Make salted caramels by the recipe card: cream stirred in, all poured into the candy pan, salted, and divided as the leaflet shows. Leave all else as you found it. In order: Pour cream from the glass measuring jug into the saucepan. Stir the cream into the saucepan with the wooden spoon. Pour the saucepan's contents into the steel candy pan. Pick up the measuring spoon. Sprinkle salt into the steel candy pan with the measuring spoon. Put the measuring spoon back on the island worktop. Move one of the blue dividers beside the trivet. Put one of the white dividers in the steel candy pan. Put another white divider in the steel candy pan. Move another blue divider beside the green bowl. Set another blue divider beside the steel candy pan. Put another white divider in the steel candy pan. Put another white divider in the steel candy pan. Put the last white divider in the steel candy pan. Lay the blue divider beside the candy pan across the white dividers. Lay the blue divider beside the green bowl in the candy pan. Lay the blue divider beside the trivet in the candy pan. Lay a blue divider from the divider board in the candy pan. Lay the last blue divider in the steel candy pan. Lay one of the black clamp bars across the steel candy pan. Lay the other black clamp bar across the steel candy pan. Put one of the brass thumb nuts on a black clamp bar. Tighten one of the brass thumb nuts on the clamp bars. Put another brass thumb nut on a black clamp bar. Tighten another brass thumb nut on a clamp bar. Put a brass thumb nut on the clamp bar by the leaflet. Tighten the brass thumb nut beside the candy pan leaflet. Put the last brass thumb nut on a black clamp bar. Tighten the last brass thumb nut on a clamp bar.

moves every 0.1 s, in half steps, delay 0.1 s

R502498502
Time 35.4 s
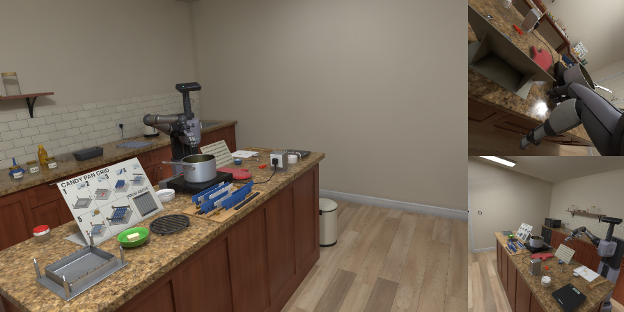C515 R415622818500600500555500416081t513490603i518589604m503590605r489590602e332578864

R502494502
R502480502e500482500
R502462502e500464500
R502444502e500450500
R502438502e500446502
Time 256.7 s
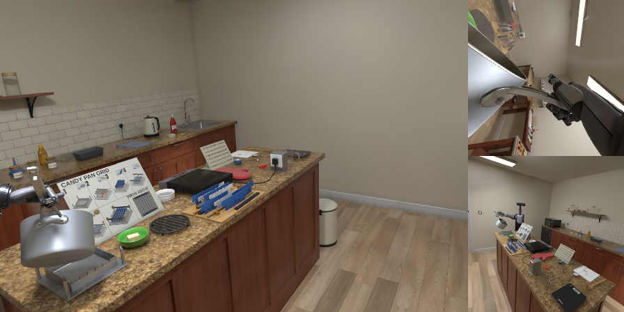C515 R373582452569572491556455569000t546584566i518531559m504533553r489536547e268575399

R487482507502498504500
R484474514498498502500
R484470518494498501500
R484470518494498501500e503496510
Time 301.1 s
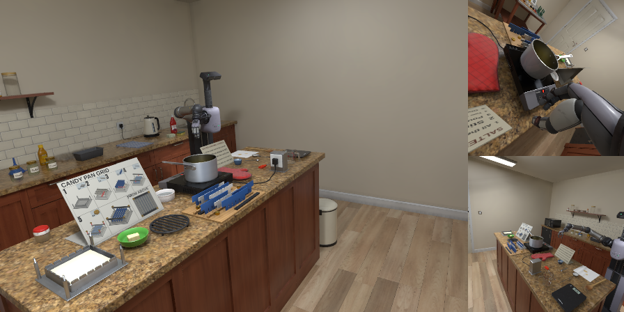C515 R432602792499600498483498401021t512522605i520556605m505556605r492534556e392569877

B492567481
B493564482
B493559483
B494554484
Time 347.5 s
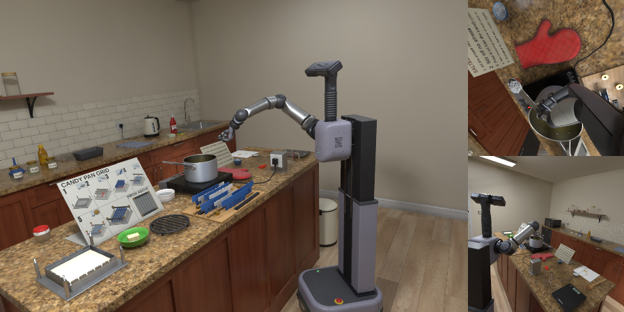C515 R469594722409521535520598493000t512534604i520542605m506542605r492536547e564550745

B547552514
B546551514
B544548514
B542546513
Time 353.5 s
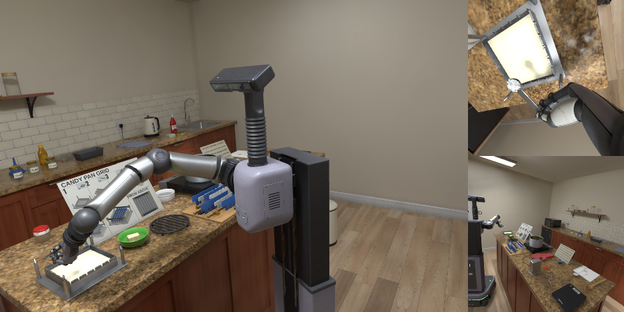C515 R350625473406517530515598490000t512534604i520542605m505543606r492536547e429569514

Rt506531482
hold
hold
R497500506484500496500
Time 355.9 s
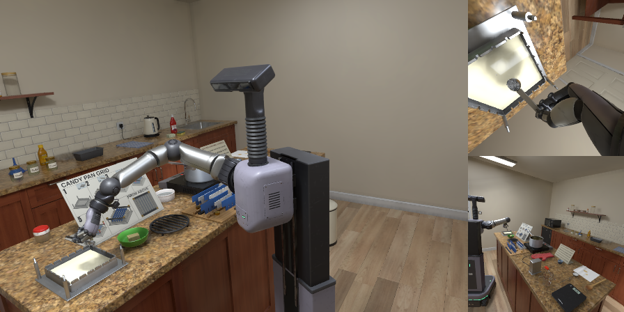C515 R353627499414552497533551420000t512534604i520542605m505543606r492536547e432573568

R459492471482500496500
R462492460482500496500
R463492454482500496500
R460492456482500496500
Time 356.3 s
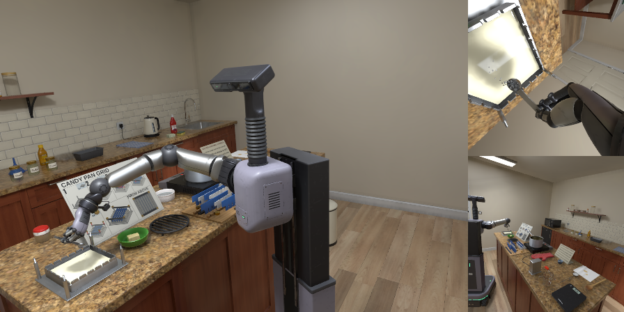C515 R345626496416554492535540415000t512534604i520542605m505543606r492536547e429577563

R460492464482500496500
R457492485480500496500
R457492509478500496500
R457492530476500495500
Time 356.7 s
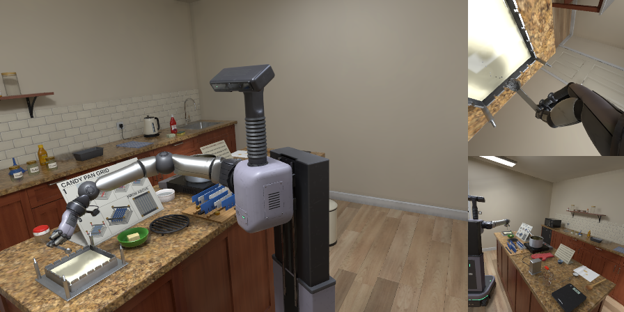C515 R337625489418555485536529411000t512534604i520542605m505543606r492536547e425583555

R462494540474500495500
R477496546471500493500
R495498550467500492500
R508498553465500492500
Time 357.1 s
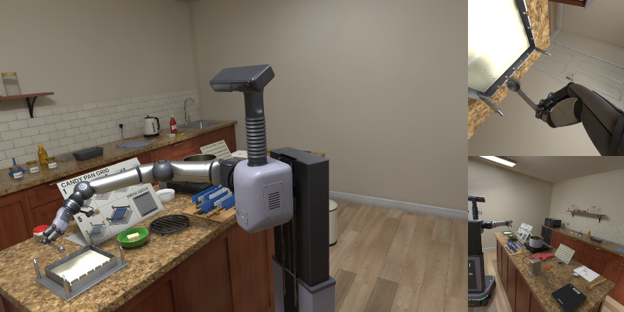C515 R330625495420556476537513408000t512534604i520541605m505543606r492536547e424590553

R516498554465500492500
R519498552463500490500
R519498552463500490500
R521500550463500490500
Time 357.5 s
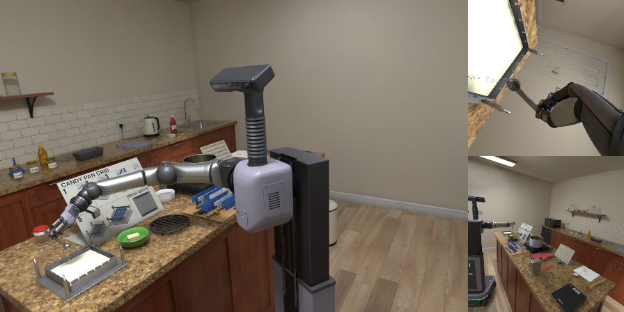C515 R332625504423553464537490407000t512534604i520541605m505543606r492536547e426595561

R521500550463500490500
R521500550463500490500
R519500550463500492500
R517500546467500492500
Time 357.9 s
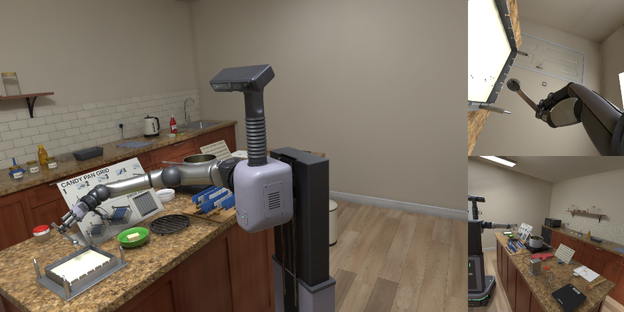C515 R335625513427549452535467412000t512534604i520541605m505543606r492536547e430600567

R516500542471500493500
R513498530479500494500
R510498519486500497500
R507498509492500499500
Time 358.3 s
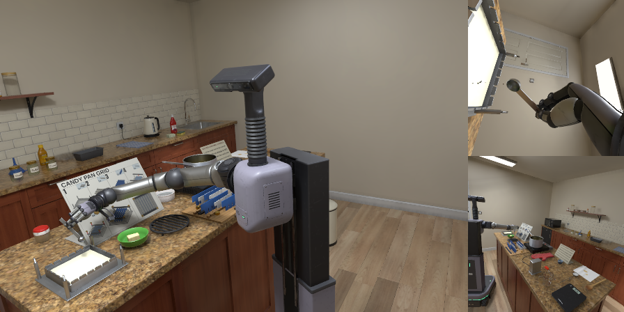C515 R338625521429542444533449420000t512534604i520541605m505543606r492536547e432603570

hold
R502498498
hold
hold
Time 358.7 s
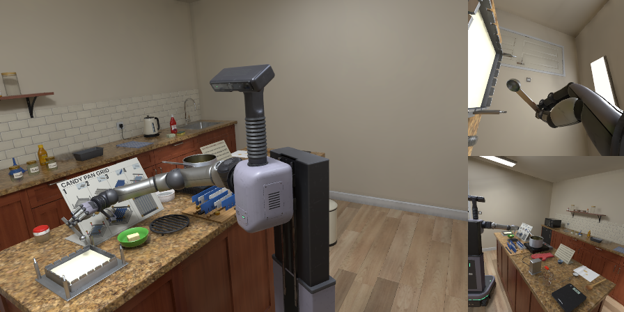C515 R338625522429540443532446422000t512534604i520541605m505543606r492536547e432604570

hold
hold
hold
hold
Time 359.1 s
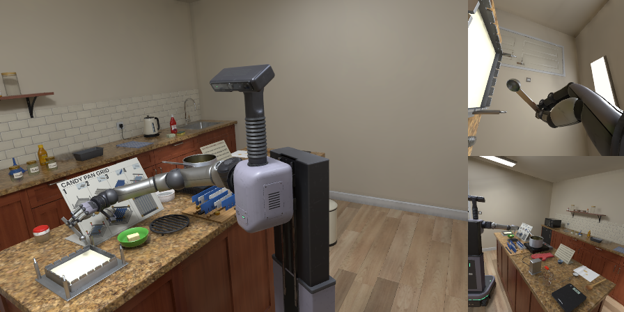C515 R338625522429541443532446422000t512534604i520541605m505543606r492536547e432604570

R502498496
hold
hold
hold
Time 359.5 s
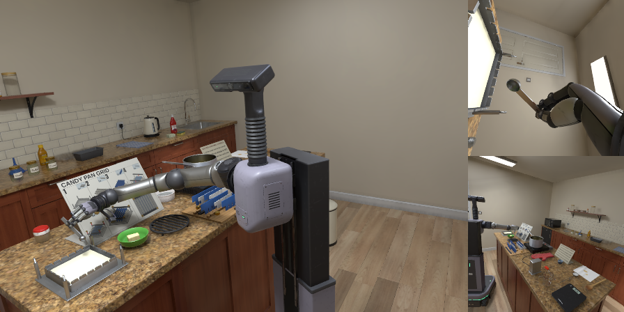C515 R338625522429541442532446422000t512534604i520541605m505543606r492536547e432604570

R505460488504496500500
R509428473512492503500
R516438441527482507500
R523480412543474511500
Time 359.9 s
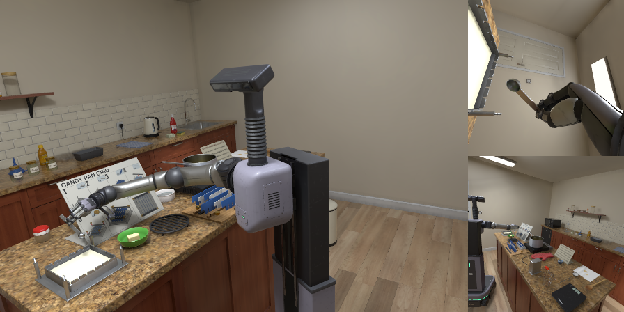C515 R338619520430542442534449421000t512534604i520541605m505543606r492536547e432601571

R525510396555470516500e474478457
R523520400558468518500e475474449
R521516414558470522500
R518510425558472524500
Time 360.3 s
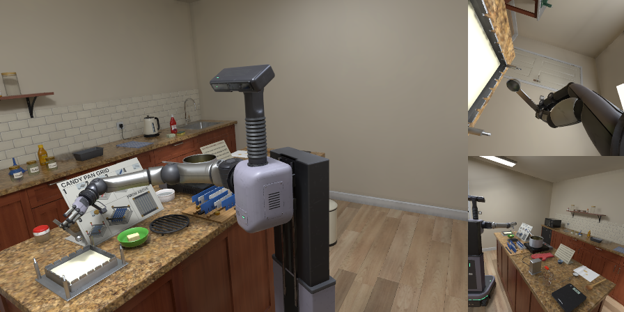C515 R342619504436553445552477418000t512534604i520541605m505543606r492536547e428596565

R515502437560476526500
R511496449559478528500
R506488460559480530500
R501480468559480532500
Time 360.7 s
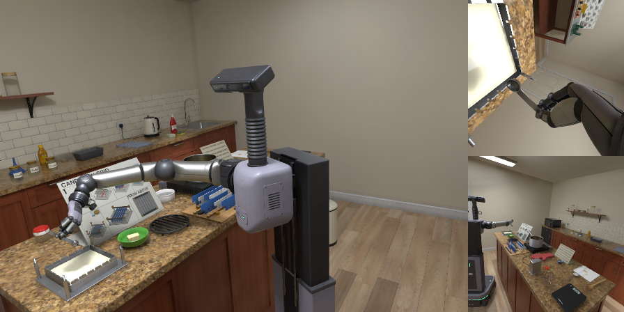C515 R345621492435561455565516426000t512534604i520541605m505543606r492536547e425588556

R495472475558482536500
R490462483556486538500
R487452489556488538500
R485442494556490540500e506454464
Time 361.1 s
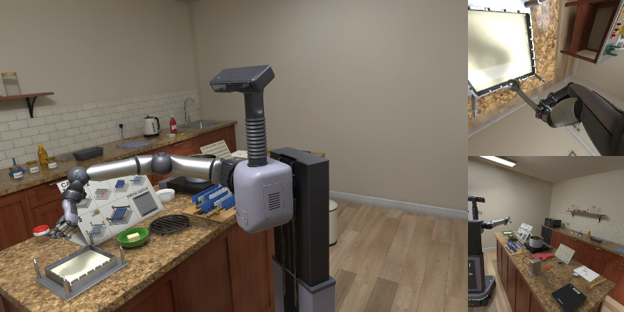C515 R343617488426559469565554446000t512534604i520541605m505543606r492536547e424579548

R482432498554492542500
R480424502554494544500
R481412504554496544500
R483404504551498546500
